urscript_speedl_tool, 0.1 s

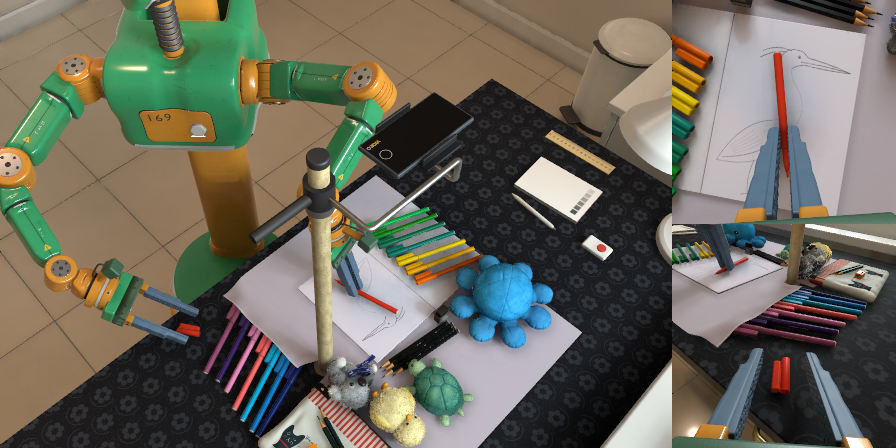R -269 1042 552, 88 42 -20, -22 0 -98, 44. L 31 1048 632, 28 94 -18, -52 -1 -85, 8. Camera 1810, 0 80 60, 100 0 0

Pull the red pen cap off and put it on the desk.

speedl(in_tool([0.022, 0.000, -0.013, 0.00, 0.00, 0.00]), a=5) # right
rq_move(115) # right
speedl(in_tool([-0.011, -0.001, 0.017, 0.00, 0.00, 0.00]), a=5) # left
rq_move(254) # left
